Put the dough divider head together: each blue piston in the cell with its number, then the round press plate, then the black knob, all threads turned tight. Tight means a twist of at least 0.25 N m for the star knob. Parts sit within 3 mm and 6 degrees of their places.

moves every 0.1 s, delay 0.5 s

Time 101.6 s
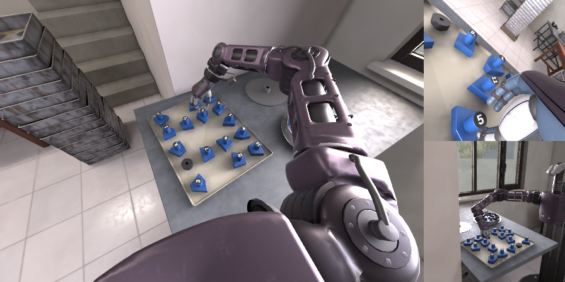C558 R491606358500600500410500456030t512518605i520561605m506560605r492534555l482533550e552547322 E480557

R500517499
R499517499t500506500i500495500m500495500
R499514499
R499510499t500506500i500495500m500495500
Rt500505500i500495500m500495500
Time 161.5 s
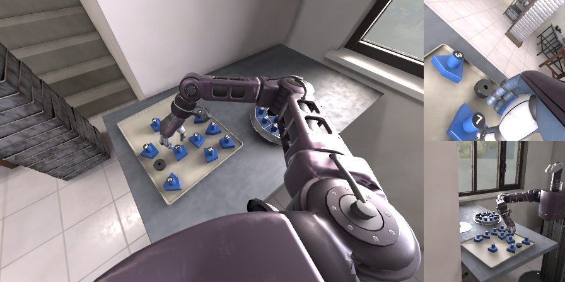C558 R470606312500600500417500444030t512518605i520561605m505561605r492534555l482533550e553565321 E480557

hold
hold
R500500498
hold
hold
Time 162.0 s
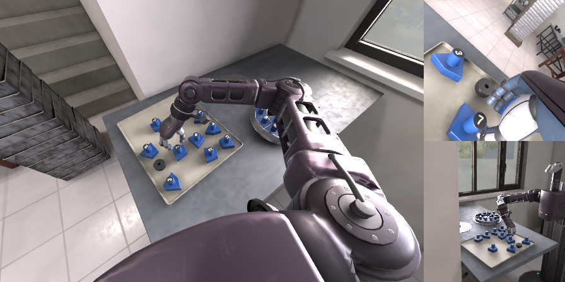C558 R469606312500600500417500445030t512518605i520561605m505561605r492534555l482533550e553565321 E480557

R500500499
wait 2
R500505500
R500511500
R500516500
R499517499t500507499i500496500m500495500
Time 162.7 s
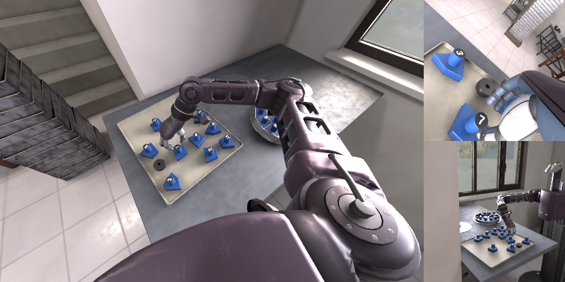C558 R470607312500600500417500445030t512518605i520561605m505561605r492534555l482533550e553565321 E480557

R499514499
R499510499t500506500i500496501m500495500
Rt500504500i500496500m500495500
R500502499t500498500i500495500m500499500
Rt500502499i500498499m500499499
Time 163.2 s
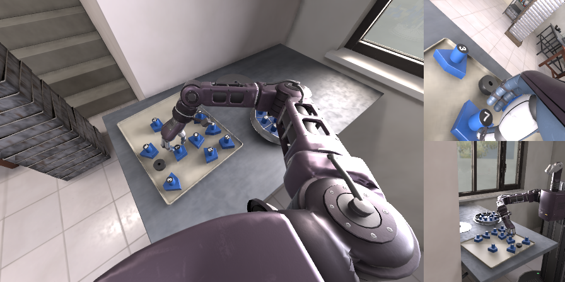C558 R470611312500600500417500445030t512518605i520561605m505561605r492534555l482533550e553568320 E480557

Rt501508498i499497499m500497498r500500499l500500499
R499500499t501508498i499499499m500498499r500500497l500500498
R499494499t501506499
R499483499i500498500l500500498
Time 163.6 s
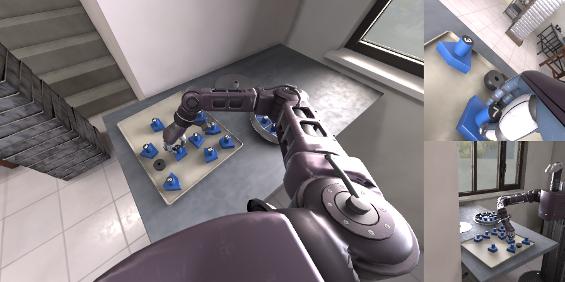C558 R470615312500600500417500445020t512523605i520556606m505555606r492534555l482533550e553570320 E480557

R502468501r500501498
R508455504l500501498
R520453512500504500500e520473500
R534463521500511500500i499496499m500497499e537477493
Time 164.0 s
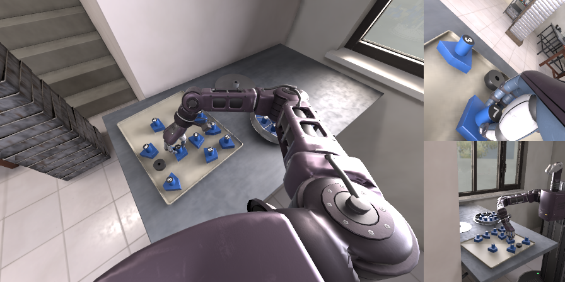C558 R470615312500600500417500445019t512524604i520556605m505555605r492534554l482533549e553569320 E480557

R546476530500519500500t500506499r500500499e549484485
R553488533500525500500l500500499e554490478
R553495534500528499500e550492475
R553499533500529499500r499500499e547492472
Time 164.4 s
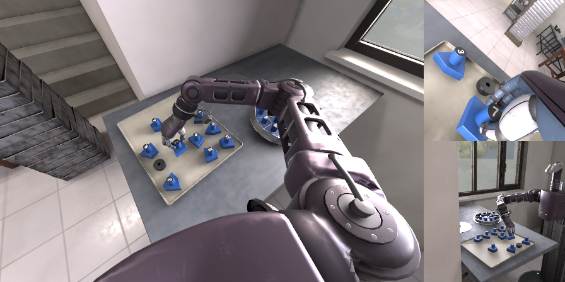C558 R473599314500600500416500446019t513524604i520556606m505555605r492535551l482534546e557562321 E480557

R553499534500529500500
R553499534500529500500
R553499535500529499500
R553500535500529499500
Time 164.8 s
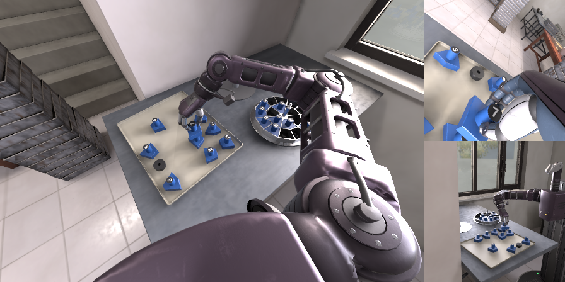C558 R491593326499600500405500470019t512524605i520556606m505555605r492535550l482534546e577557313 E480557

R554500535500529500500
R554499535501529500500
R554499534501529499500
R554499534500529499500
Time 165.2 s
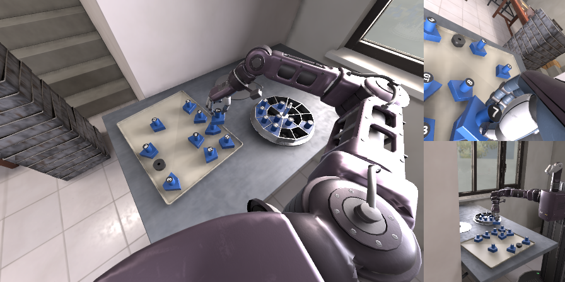C558 R515592342500600500401500516018t512524605i520556606m505555605r491535550l482534545e591554301 E480557

R553499535500529499500
R552499535501529499500
R553502535501527499500e500498501
R552505534501523500500e498498503
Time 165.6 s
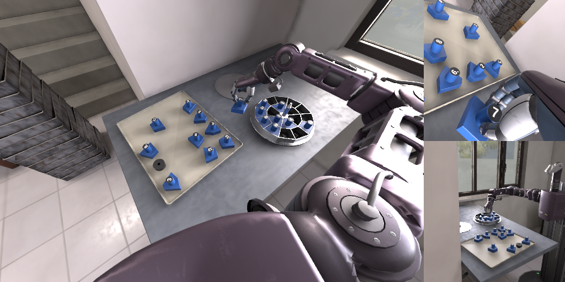C558 R535592354499600500413499549018t512524605i520556606m505555605r491535550l482534545e599552293 E480557

R544513529501517500500
R528523519501509499500
R513527510
R503520503
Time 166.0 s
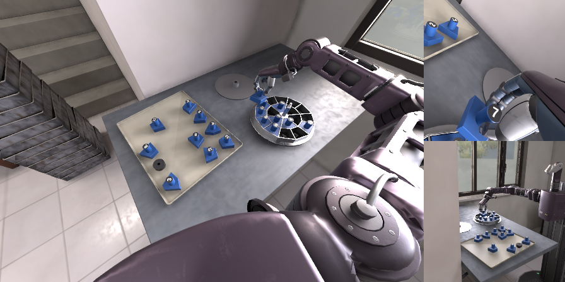C558 R559593370500600500443500582018t512524605i520556606m505555605r491535550l482534545e600552291 E480557

R499511500
hold
hold
hold
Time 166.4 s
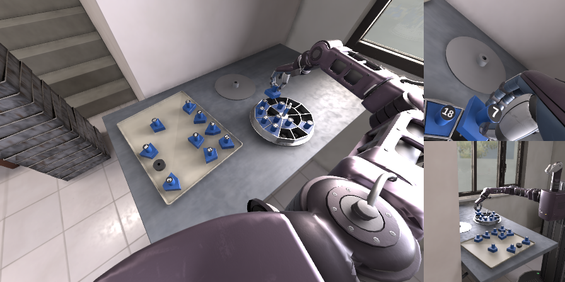C558 R573601378500600500457500590018t512524605i520556606m505555605r491535550l482534545e598554293 E480557

hold
hold
R498498499
hold
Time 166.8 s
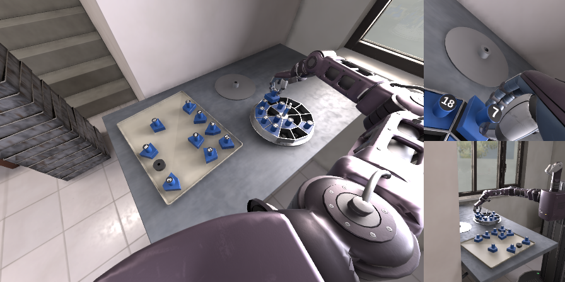C558 R573604379500600500457500590018t512524605i520556606m505555605r491535550l482534545e598555294 E480557

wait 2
R499502499499501501500
R500504499498501502500
R500507499
R500508499500500501500
R500510499
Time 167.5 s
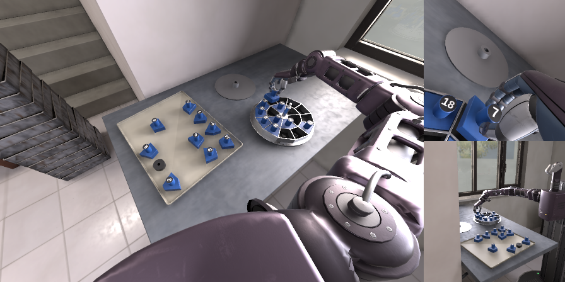C558 R573604379500600500457500590018t512524605i520556606m505555605r491535550l482534545e598555294 E480557

R500512499
R499513499
R499512499
R499508499
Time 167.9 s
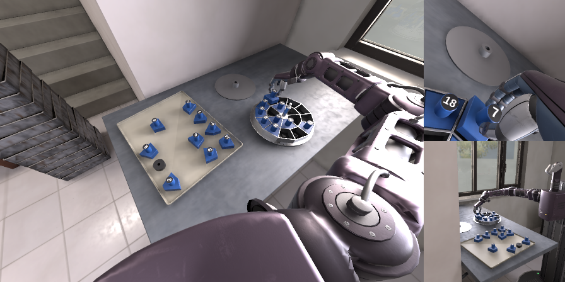C558 R573607379498600499457500590018t512524605i520556606m505555605r491535550l482534545e598555294 E480557

R499504499
hold
hold
hold
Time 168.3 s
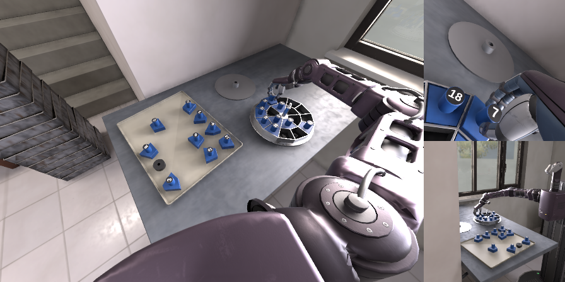C558 R573612379498600499457500590018t512524605i520556606m505555605r491535550l482534545e597557294 E480557

hold
R499500499
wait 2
Rt500503499i500498500m500499500
Rt501500500i500499500m500499500
Rt500498500i500502500m500502500
Rt500496500i500504500m500504500
Rt500494500i500506500m500506500r500500501l500500501
Ri500503500m500504500r500500503l501499502
Rt501498500l501499503
Rr500500503
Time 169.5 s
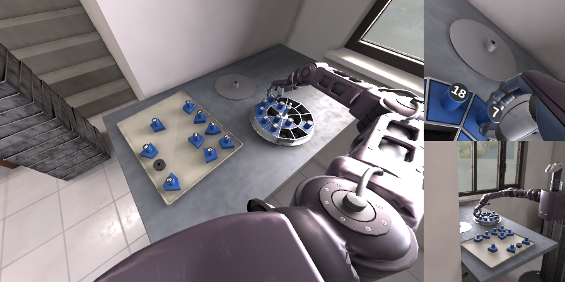C558 R573613379498600499457500590021t512523605i520557606m505556605r491535550l482534545e597557295 E480557

hold
Rr500500502l500500502
R499493499
R499482499
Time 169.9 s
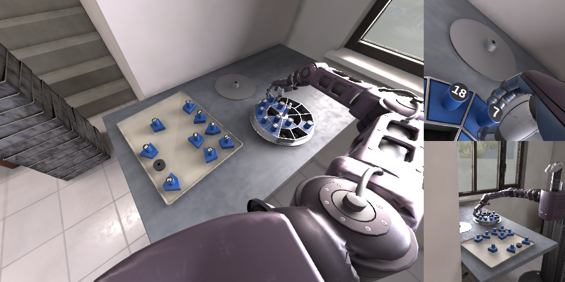C558 R573613379498600499457500590031t512518605i520561606m505561605r491535552l482533547e597557295 E480557

R491474491500496500500r500499501
R478470478500490500500
R466477466500481500500
R459487459501472500500
R457496457501466500500
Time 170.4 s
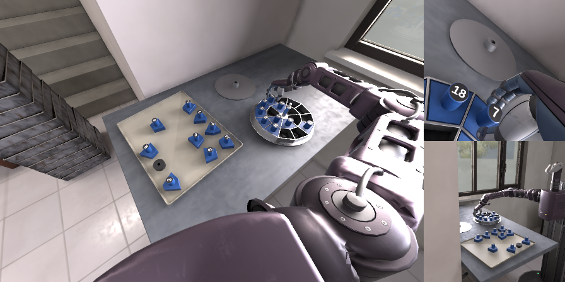C558 R573611379498600499457500590030t513518605i520561606m505561605r491534555l482533550e597557294 E480557

R456499457500464500500
R455500456500464500500
R454500456500463500500
R455501456500463500500
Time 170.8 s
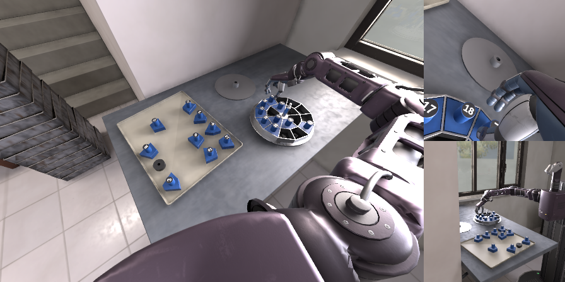C558 R563602369498600499441500581030t513518605i520561606m505561605r491534556l482533550e601553289 E480557

R455501456499463500500e492501513
R456500457499464500500e489504515
R455499457500464500500e485504520
R458503459500469500500e483508520
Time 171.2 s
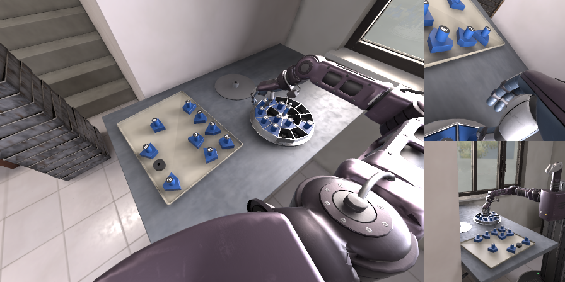C558 R544601350500600500408499538030t513518605i520561606m505561605r491534556l482533550e602554288 E480557

R465508466500478500500e486507516
R475512475499488500500e489508511
R487512487
R495509495
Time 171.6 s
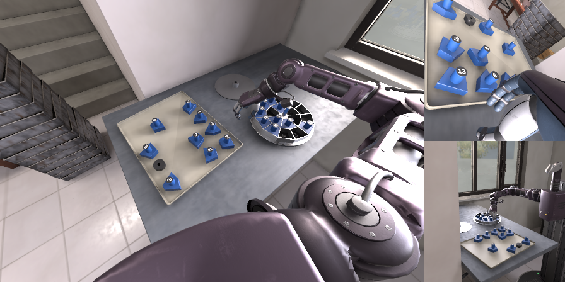C558 R529602335500600500400500495030t513518605i520561606m505561605r491534556l482533550e598555294 E480557

hold
R499501499500499500500
hold
hold
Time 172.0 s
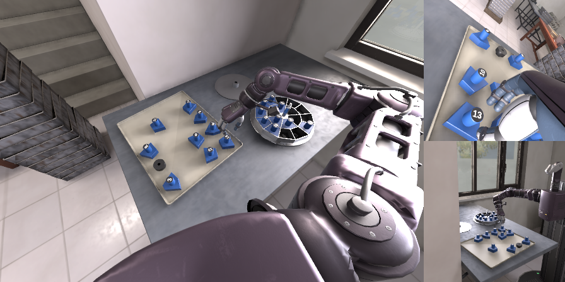C558 R517605323500600500405501469030t513518605i520561606m505561605r491534556l482533550e593558299 E480557

R499505500
R500512500
R500516500
R499517500t500506500i500493500m500495500
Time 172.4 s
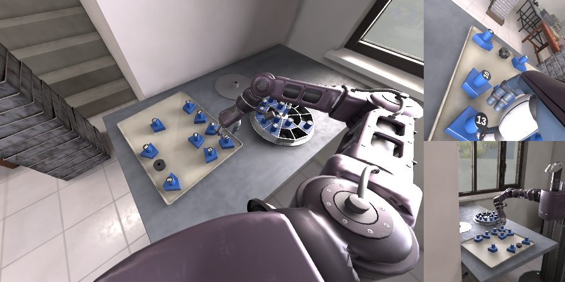C558 R516607323500600500405500468030t513518605i520561606m505561605r491534556l482533550e593558299 E480557

R499514499
R499510499t500506500i500493500m500495500
R499505499t500502500i500493500m500495500
Rt500500499i500498499m500495500
